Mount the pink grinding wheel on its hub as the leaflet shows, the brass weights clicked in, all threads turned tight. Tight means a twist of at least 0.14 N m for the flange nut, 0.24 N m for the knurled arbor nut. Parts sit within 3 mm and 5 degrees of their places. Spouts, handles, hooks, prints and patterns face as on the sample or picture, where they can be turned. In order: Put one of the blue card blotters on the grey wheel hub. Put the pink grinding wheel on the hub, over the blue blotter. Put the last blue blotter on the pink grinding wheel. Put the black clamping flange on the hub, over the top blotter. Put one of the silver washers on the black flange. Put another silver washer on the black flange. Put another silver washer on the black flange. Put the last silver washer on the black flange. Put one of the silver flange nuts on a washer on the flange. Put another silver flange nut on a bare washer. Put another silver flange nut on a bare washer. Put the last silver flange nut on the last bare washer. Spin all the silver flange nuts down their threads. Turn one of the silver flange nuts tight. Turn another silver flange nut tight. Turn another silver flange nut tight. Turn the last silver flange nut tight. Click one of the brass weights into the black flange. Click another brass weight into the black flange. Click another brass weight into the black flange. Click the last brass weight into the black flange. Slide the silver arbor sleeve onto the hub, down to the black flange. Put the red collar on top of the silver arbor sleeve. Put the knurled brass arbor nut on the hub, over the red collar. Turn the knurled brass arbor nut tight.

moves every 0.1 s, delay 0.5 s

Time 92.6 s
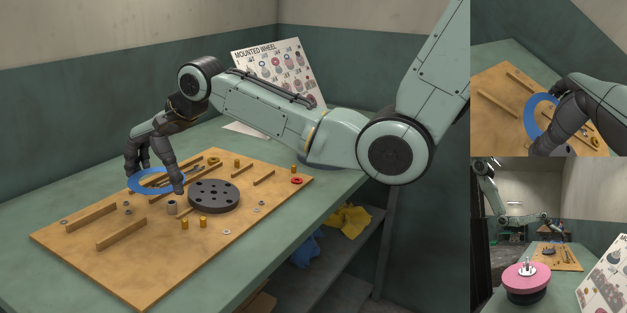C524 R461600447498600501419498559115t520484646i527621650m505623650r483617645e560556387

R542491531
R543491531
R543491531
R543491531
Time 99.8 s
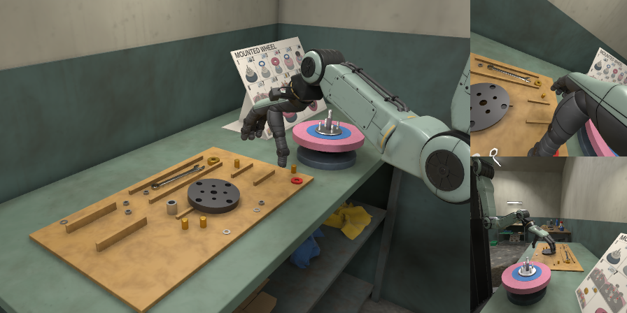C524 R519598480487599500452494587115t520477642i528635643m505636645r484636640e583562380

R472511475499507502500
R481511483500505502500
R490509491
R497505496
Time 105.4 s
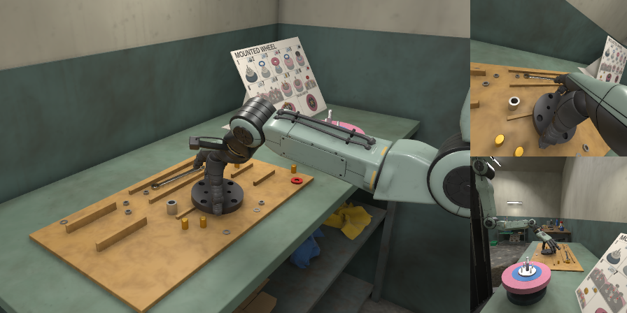C524 R486612453478597503478492597115t505504649i532659630m506632652r482632644e582562374

hold
hold
R500500500t504501501i499497503m499504498r500505498
Rt518486501i499492506m499520497r498519495
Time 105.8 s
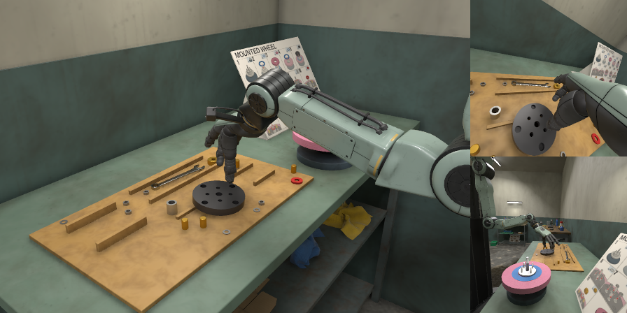C524 R493602458478598503477492597080t501537649i532659630m506614654r484617647e583562375

R500500500t520488500m500520497r498519495
Rt515470501m500520496r498519493
Rt504462498m500520494r499514494
Rm500518494
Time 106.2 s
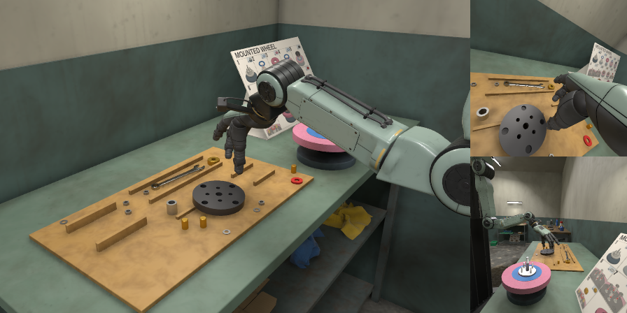C524 R498599463479598503476492597079t500538649i532659630m506613654r484617647e583562375

Rm500513495
hold
hold
R499502497500496499500
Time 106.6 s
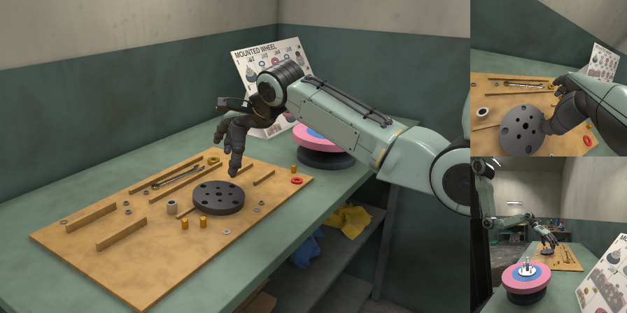C524 R498599463479598503476492597100t520523651i531651635m505634650r482637642e583562375

R497504494499492498500
R496506491499488497500
R495507489500485496500
R495508488500484495500
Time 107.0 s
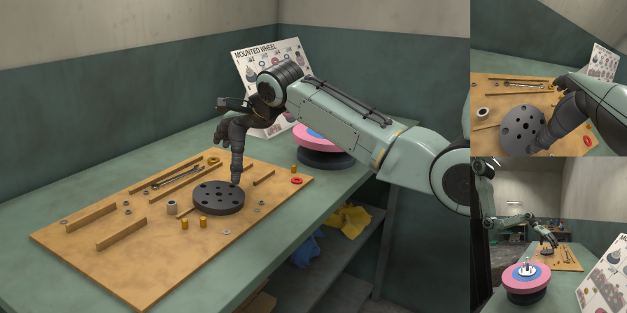C524 R498599463479598503476492597115t520491649i531651636m505652644r482647638e583562375

R495508487500484495500
R494509487500484496500
R494510488500484496500
R496511491500488497500
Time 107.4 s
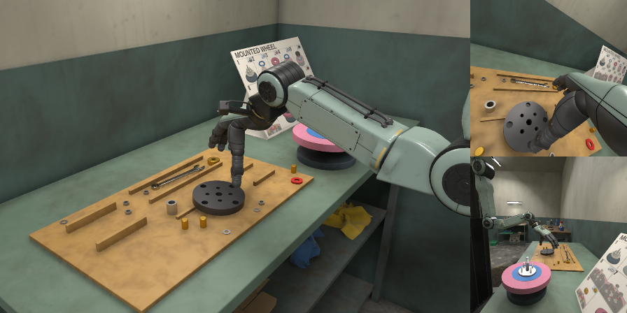C524 R497600460482598500465494593115t520491649i531651636m505653644r482647638e583562375

R498511494500493498500
R499507497500497499500
hold
hold
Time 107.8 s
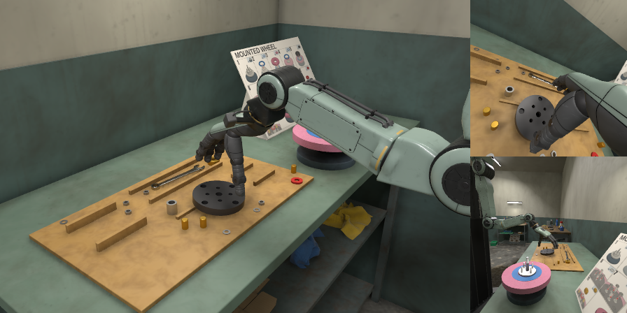C524 R495604454490599497442497582115t520491649i531651636m505653644r482647638e583562375

hold
hold
hold
hold
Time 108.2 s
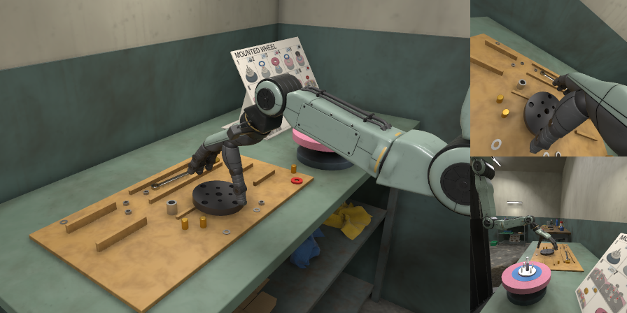C524 R494608451494600496432499574115t520491649i531651636m505653644r482647638e583562375

R500504500
R499509499
R499515499
R499517499
R499513500
R500508500
hold
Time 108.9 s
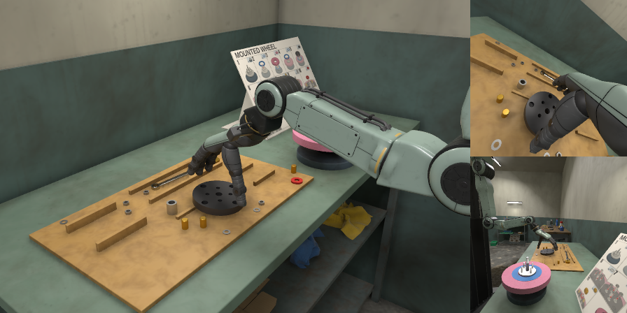C524 R494609451494600496432499574115t520491649i531651636m505653644r482647638e583562375

R500501500
hold
hold
Rt500494499i498491506m500490504r501490505
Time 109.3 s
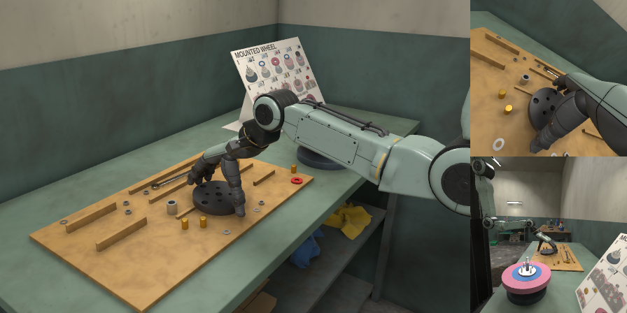C524 R493616451494600496432499574115t520491649i531651636m505653644r482647638e583562375

Rt499507500i497487508m500479508r502480508
Rt498515501i498481509m499479507r501480508
Rt497530504i500481508m499479505r498480506
Rt498533504i500494503m500493500r501494501
Rt498541502i499483505m500484502r501488502
Rt494541500i499480506m500479503r502479503
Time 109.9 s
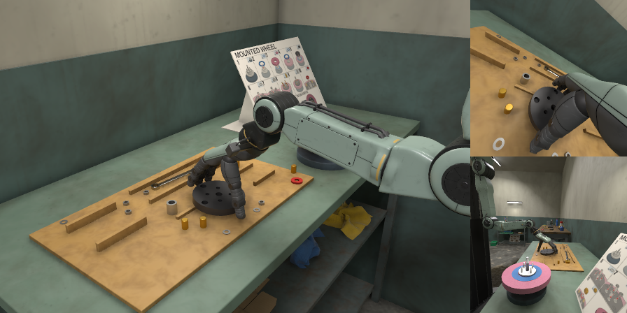C524 R493617451494600496432499574115t520490648i531649637m505651644r482645639e583562375

Rt490542498
Rt486543497m500479503r502478504
Rt485545497i499484504r503481503
Rt486547497i499486504m501483502
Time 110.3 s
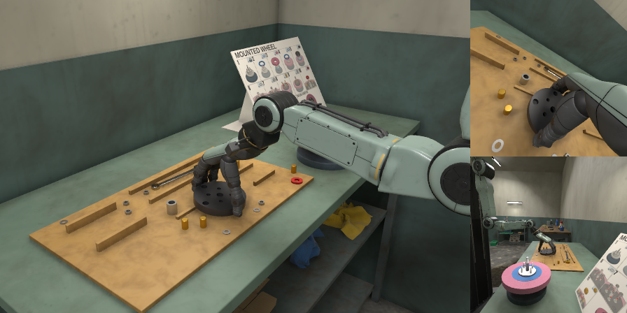C524 R493616451494600496432499574114t517500650i529634645m504634650r481627646e583562375

Rt489548497i499488503
Rt497529501i501507497m500512497r499510497
Rt511520504i502508496m499520493r496519492
Rt526514504i503508495m499520492r495519492
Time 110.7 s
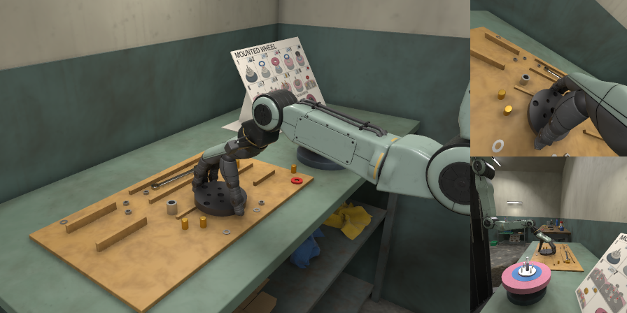C524 R493616451494600495432500574113t512498650i529630647m504631651r481625646e583562376

Rt533501502i504507495m499519491r494518490
Rt533487497i503507494m500507498r499509496
Rt524474492i501511493m500500502r501500500
Rt499478494i499512493m501495503r504495503
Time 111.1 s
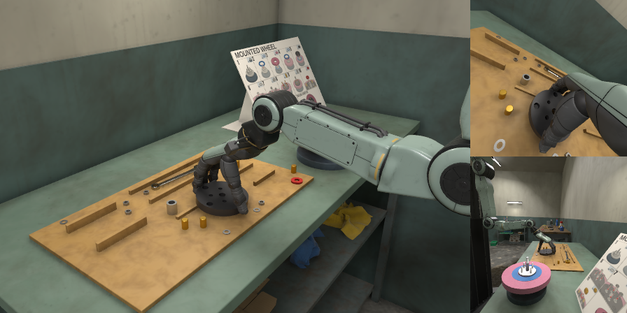C524 R493616451494600496433500574113t503499648i529629647m505633650r481628645e583562375

Rt481493499i497503500r504496502
Rt477505502i497497503r504498501
Rt484507503i498496504m501500500
R500500500t493505502i499500501
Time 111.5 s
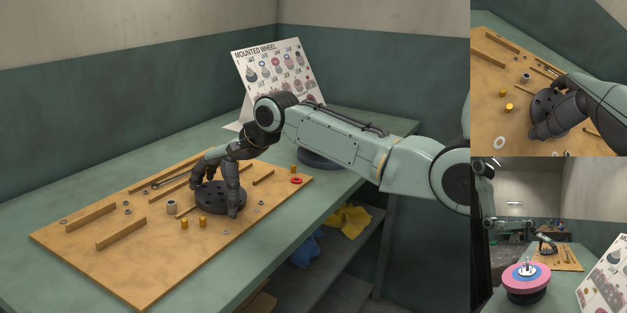C524 R494616451494600496432499574115t530506652i533640640m504657641r475650635e583562375

Rr501500500
Ri500503499
hold
R501500499t499500500
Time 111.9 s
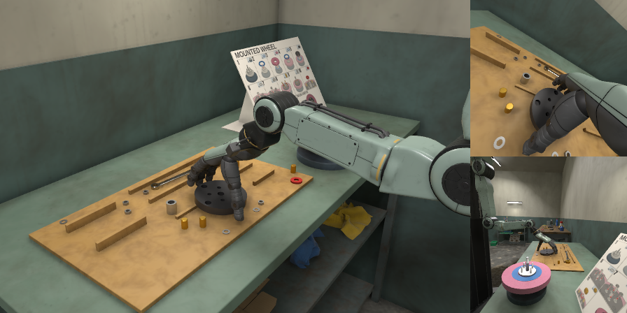C524 R493617451494600496432499574115t531484647i532650635m504653644r479647637e583562375

R502500498
R502500497
R502500497
R502500498
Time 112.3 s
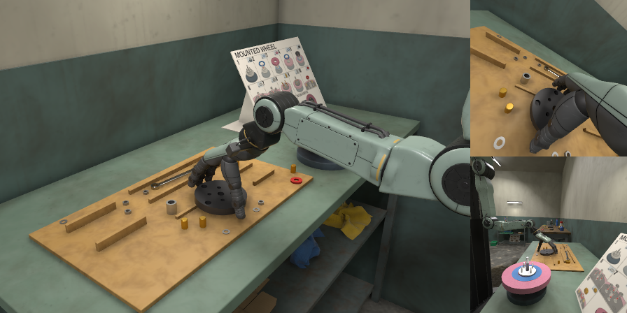C524 R493617451494600496432499574115t520491649i530649637m505653644r481647638e583562375

hold
hold
hold
Rt499504500i498492505m500485506r502485506
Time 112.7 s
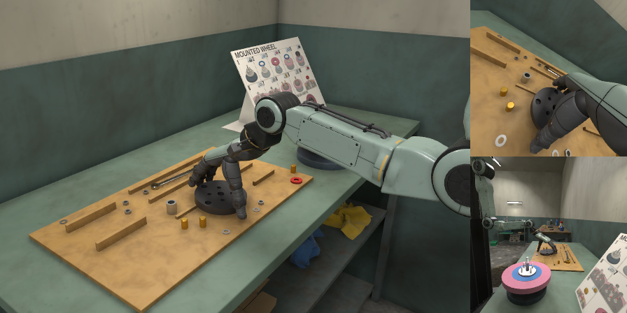C524 R494616450494600496432499574115t519491649i530651636m505653644r482647638e584562374

Rt497516502i498486508r501485506
Rt497534504i499486508m499485506r499485506
Rt498530504i501486507m498484505r501487504
Rt499526502i505485506m495484504r501485504
Rt498530501i506485506m493484504r501485504
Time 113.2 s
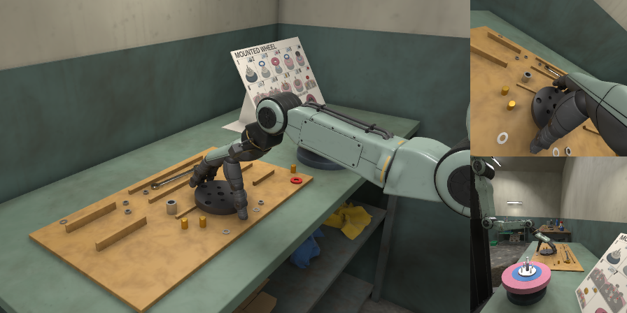C524 R495617450494600496432499574115t519491649i530651636m505653644r482647638e584562374

R501503499t496533500i504488505m493483503
Rt495534500i500493503m494483503r503488504
Rt495535500i497495502r505488503
Rt491535500i496495502m498484504
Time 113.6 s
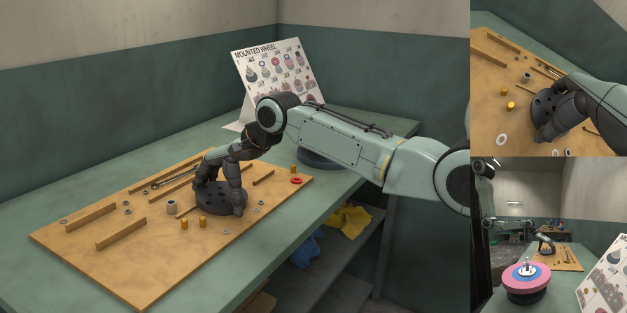C524 R494616450494600497432498574114t516506651i529639643m504640650r481635642e584562374

R501503499500500500500t487536498i496496502m499483504r506488503
hold
hold
R502502500
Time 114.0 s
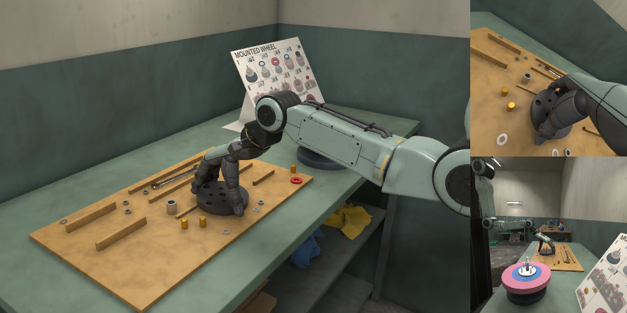C524 R494616450494600496432499573111t515505651i536633646m498637650r478633643e584562374

R502501500
R501499501
R501498501
R500496500
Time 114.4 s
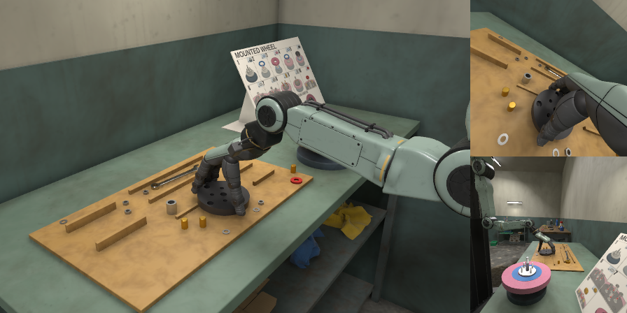C524 R494616449494600496432499574112t509505650i533634646m497638650r478634643e584562374

R500494500
R500492501
R500491501
R500491500
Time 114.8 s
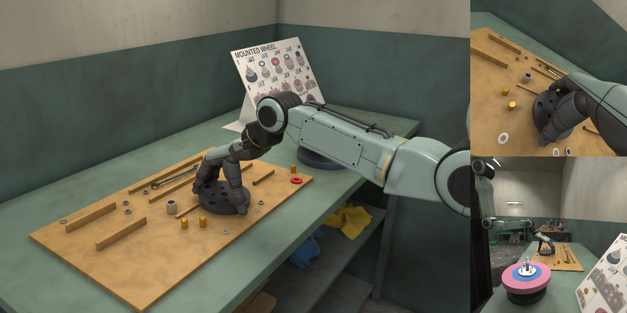C524 R494616449494600496432499573111t506505650i533633646m497638650r478635642e585562374

R500492500t513532503i499496502
R501498498t518520503i501495502
R501501498t511510500m499490501
Rt502508499m500490502
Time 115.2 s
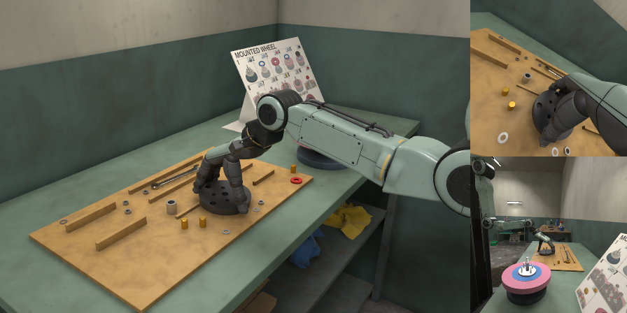C524 R495615450494600495432500573111t505505650i533632646m497638650r478635643e584562374

Rt498511497m500490501
Rt498506498m501490501
hold
Rt505498501m500491501
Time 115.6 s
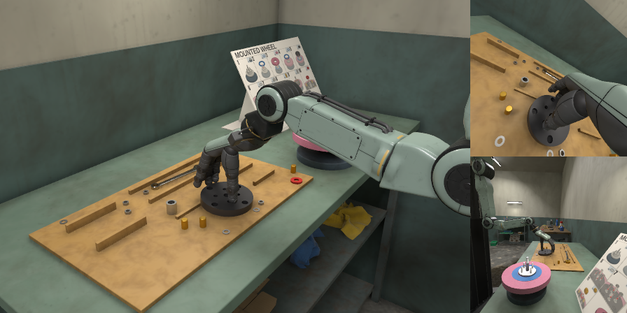C524 R494611450494600496432499573074t513534652i532627649m497628653r482622646e584562375

Rt509497501m499490501
Rt512496501m499490501
Rt508497501m499490501
Rt503486502i496509496m499511498r501510498
